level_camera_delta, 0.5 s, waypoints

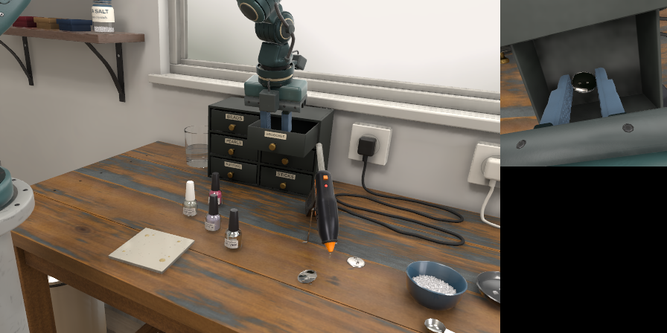R 62 227 779, 9 97 21, 92 0 -39, 28. Camera 368, 1 35 94, 100 -4 0

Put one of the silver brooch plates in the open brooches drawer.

R500502500500500500515
